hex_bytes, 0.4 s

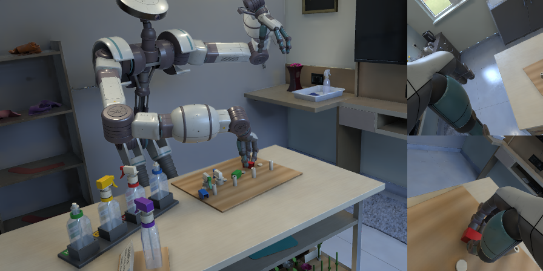R 133 618 1483, 0 100 0, 52 0 85, 17, tips 22 40 152, 33 78 154, 9 78 153. L 302 189 1770, 0 100 0, -68 0 73, 119, tips 21 14 152, 30 -130 154, 6 -130 154. Base. Camera 656, -3 31 95, 100 9 0

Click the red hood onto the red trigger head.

9144926198057FBCFBFAA800800800800800800800800800800800800800800800000800800800800800800800800800800800800
